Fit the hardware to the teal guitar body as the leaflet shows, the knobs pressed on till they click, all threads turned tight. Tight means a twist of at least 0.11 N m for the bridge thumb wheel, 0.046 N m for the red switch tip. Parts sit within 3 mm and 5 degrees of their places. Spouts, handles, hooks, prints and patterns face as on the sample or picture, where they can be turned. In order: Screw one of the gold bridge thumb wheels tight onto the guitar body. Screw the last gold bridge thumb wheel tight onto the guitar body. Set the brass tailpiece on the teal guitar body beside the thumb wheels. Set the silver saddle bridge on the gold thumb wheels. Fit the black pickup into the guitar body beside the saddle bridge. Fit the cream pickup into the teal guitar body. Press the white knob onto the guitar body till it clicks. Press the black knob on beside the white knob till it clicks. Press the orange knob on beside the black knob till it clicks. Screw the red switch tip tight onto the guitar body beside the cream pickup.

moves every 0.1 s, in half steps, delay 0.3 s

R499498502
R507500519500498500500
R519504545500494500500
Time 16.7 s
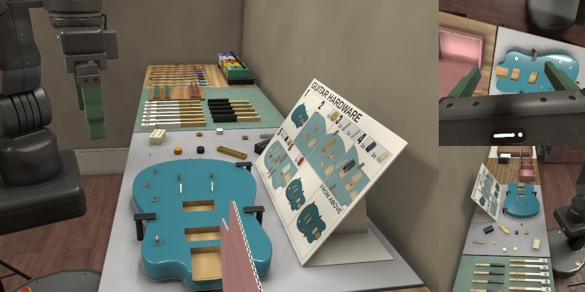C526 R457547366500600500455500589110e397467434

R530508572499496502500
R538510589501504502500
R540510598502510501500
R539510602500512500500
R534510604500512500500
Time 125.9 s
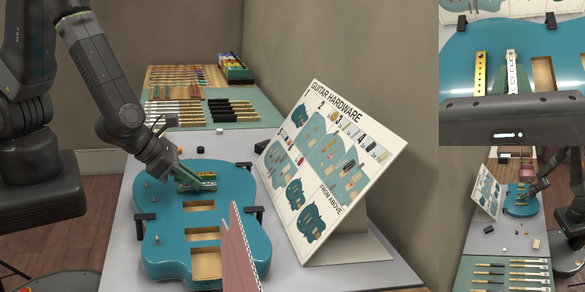C526 R491609425573567511515500401015e426478424

hold
R504468507498498493500
R511442520495494488530
R526448550496484491500
R545470580499476496500
R555486594502472501500
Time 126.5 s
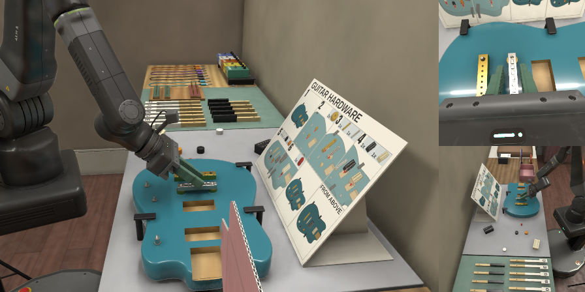C526 R492605426575565511516499401026e424477425

R555494596501474502500
R553498595501476502500
R551500595501476502500
R551498595501478502500
R551498595499480502500
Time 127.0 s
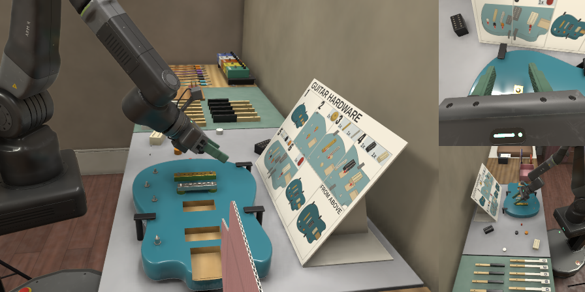C526 R504599448572564527537498407056e424475437

R552498593499482502500
R552498591499484502500
R552500591499486502500
R552502591498486499500
R552508591498488499500
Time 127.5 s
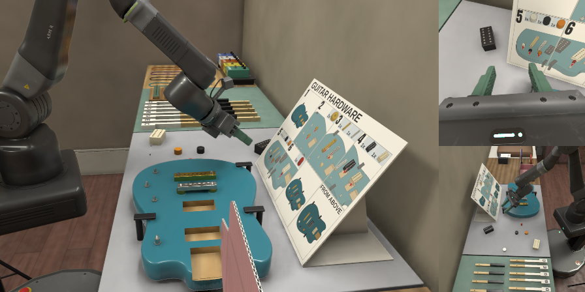C526 R519600473563566541554499416056e433479449

R551516588499492502500
R543526578499494504500
R535534561497496503500
R523540539497498503500
R511538520499498504500
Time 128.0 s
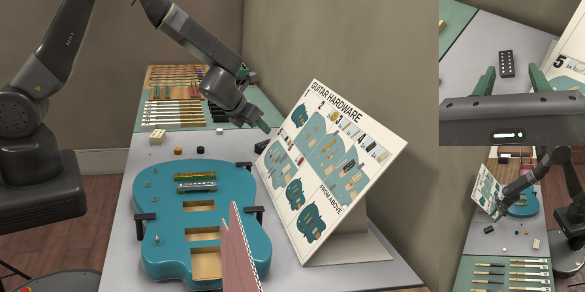C526 R534603498557568546563499423056e443486462

R502522507
hold
hold
hold
hold
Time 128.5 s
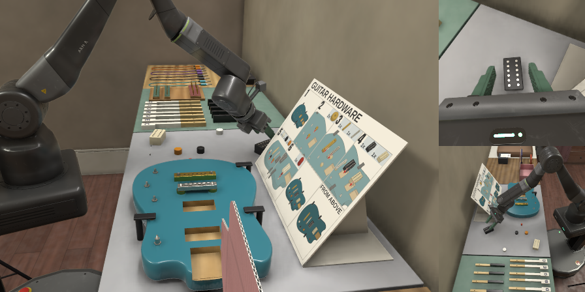C526 R538612506554570546565500424056e451494470

hold
hold
R499498498
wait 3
R504518507
R511538511
R510542509
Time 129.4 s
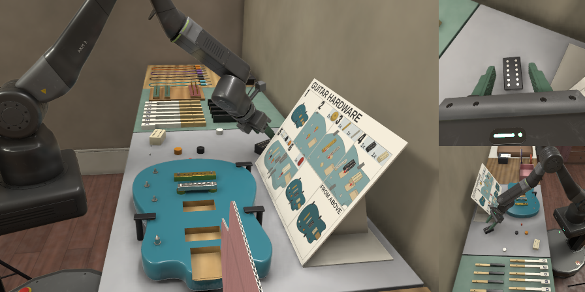C526 R538611505554570546565500424056e451494469

R501532502500500500460
R498516499500500500460
R498504499500500500460
R498500499
R498500499500500500460
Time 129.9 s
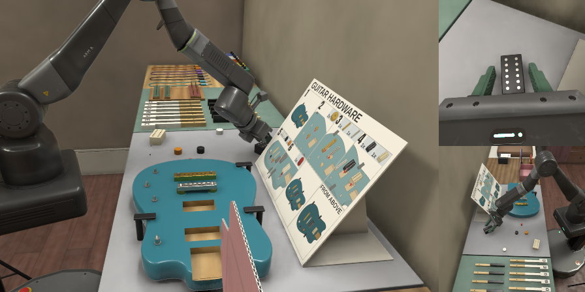C526 R540620507554570546565500424056e456500471

R498500499500500500490
R498500499501500498490
R498500499500500500490
hold
hold
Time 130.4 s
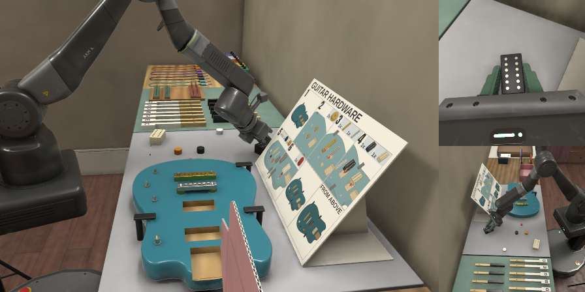C526 R540620507554570546565500424037e456500471

hold
hold
hold
R498464499502500494500
R495428497503500490500
R486404484503498488500
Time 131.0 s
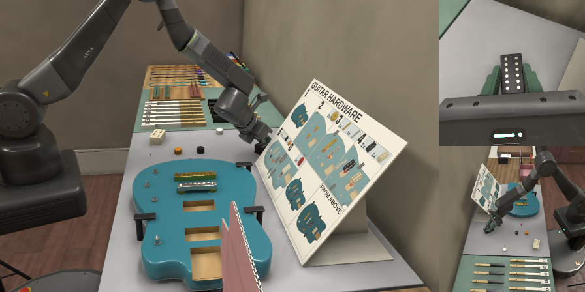C526 R540620507554570546565500424037e456500471

R474402472501498488500
R461416454501502490500
R446438438
R435464425500506500500
R431484419499508504500
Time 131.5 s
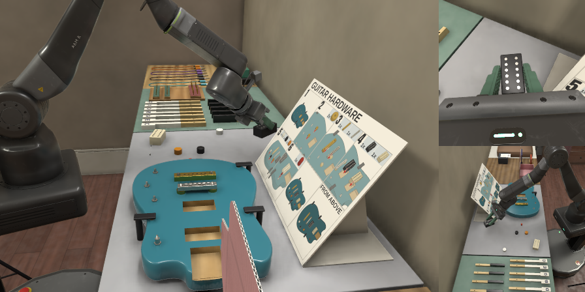C526 R537600502560564548565496424037e446489466

R432496415498510506500
R432500413498510506500
R435500410499512504500
R441500405499514504500
R446500402499516502500
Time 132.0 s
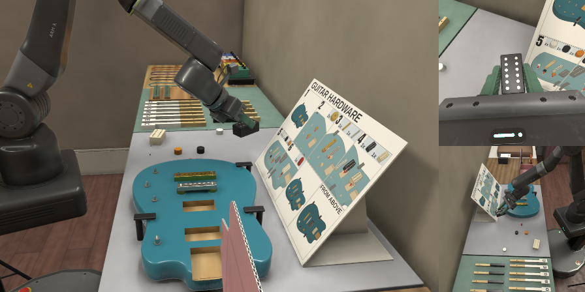C526 R519593481562565543559496420037e430478455

R450500402499520502500
R457500397499522502500
R462500396498522499500
R467502394498522499500
R473500393499524498500
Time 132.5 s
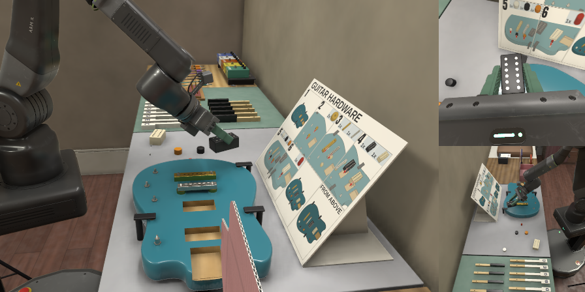C526 R505594455566567533547497412037e420472444

R475506392499524498500
R475512394500524500500
R476526406501522502500
R479536424501518504500
R486544451502510507500
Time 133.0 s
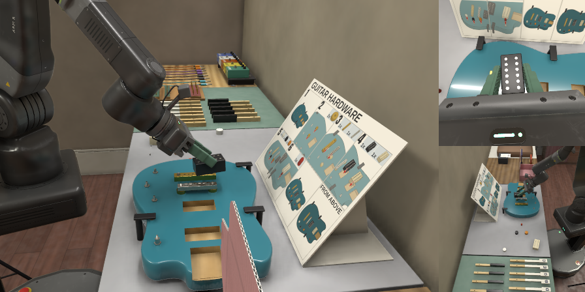C526 R497595425573566518527496404037e415471434

R492542475504506507500
R496526491
hold
hold
hold
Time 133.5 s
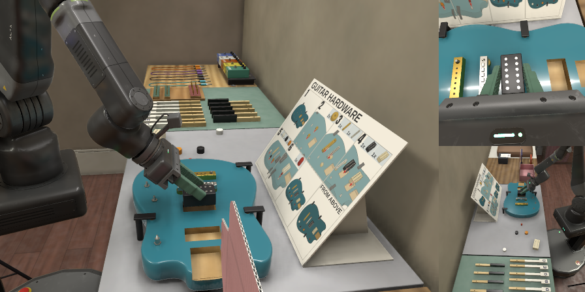C526 R493605410571570511515500401037e421476423

hold
hold
R499498502
R499498504
hold
R499498502
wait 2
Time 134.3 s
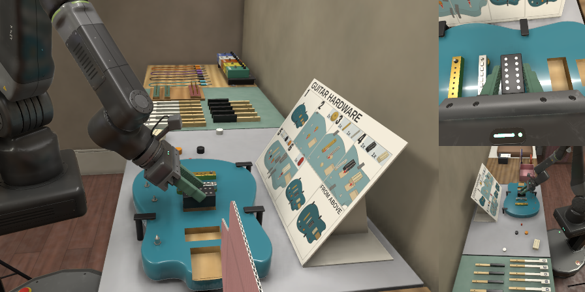C526 R493605411571570511515500401037e421476423

R498504501
R498510499
R500512500
R499510502
R498506501
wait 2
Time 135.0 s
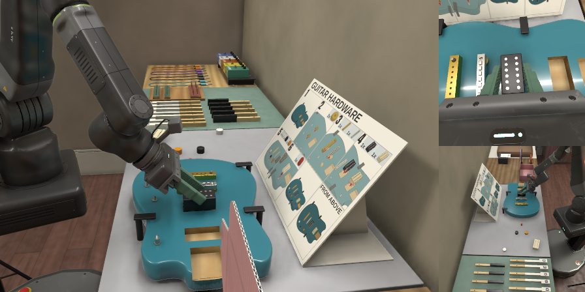C526 R493607410571570511515500401037e423477421

hold
R499508502
R499516502
R498514501
R498508501500500500512
hold
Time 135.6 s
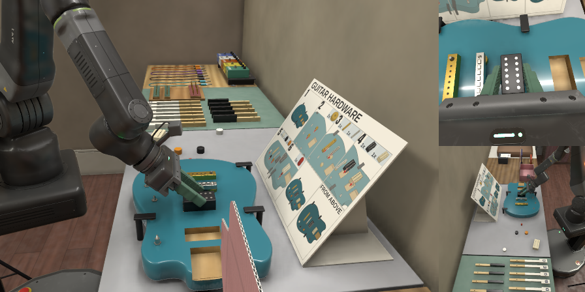C526 R493609410571570511515500401037e425478420

hold
hold
hold
hold
hold
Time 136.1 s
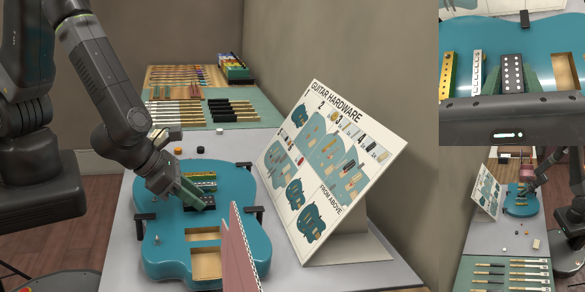C526 R493611410571570511515500401041e426480418

hold
R498464506495498495500
R496430515493496488507
R483426547492490490500
R470442579493482494500
R463464600497476497500
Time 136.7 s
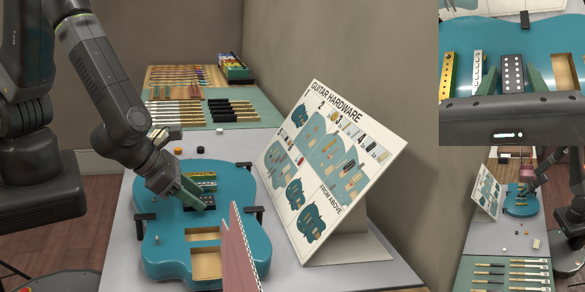C526 R493609411572569510516499401049e424478420

R459484607498472501500
R458496611499470504500
R457500613499468504500
R457500613499466504500
R458500611499464504500
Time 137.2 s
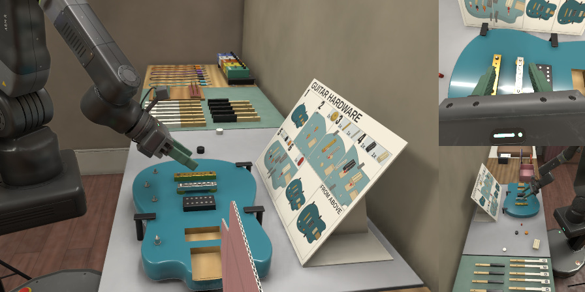C526 R485596431572566520532493406056e409470435

R456500610499462504500
R456502610499460504500
R456502608497460503500
R457500604498460501500
R458500601498460499500
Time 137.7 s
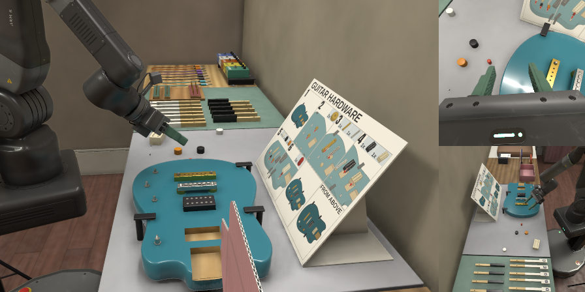C526 R474595461561569540560493421056e403467444

R459500599498460499500
R459504599498460501500
R457508596498460501500
R457514596499462502500
R460524593497462503500
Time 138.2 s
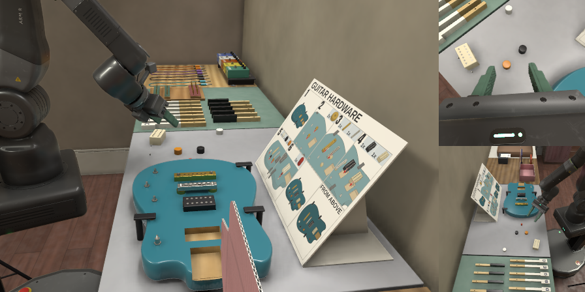C526 R462596489542571557585491448056e401467452

R463540583494466509500
R469552568493472511500
R478556542495482511500
R489548518495490511500
R495528505
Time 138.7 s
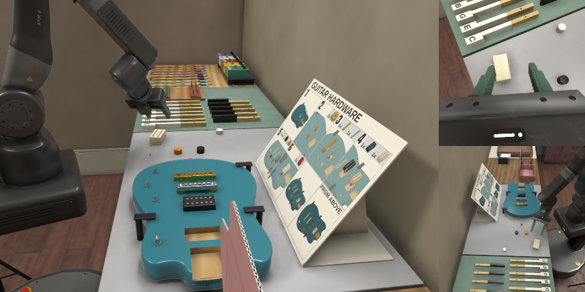C526 R451602515518574565598493481056e409470464

hold
hold
hold
hold
hold
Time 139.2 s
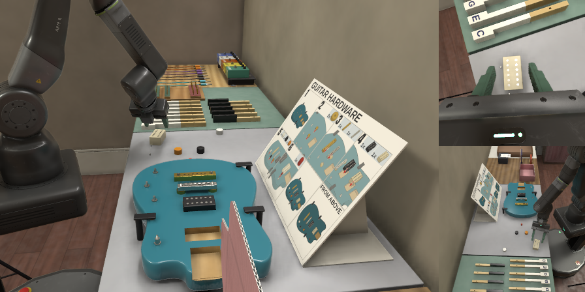C526 R448612521506578563600500490056e420475473

hold
R501498498
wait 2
R499500498
hold
R499510504
R499530510
R499540512
R500538506
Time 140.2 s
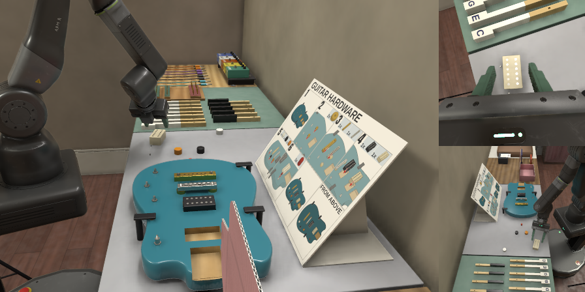C526 R448612520507577563600500490056e420475472

R500524500500500500460
R499512498500500500460
R498502499500500500460
hold
R498498499500500500460
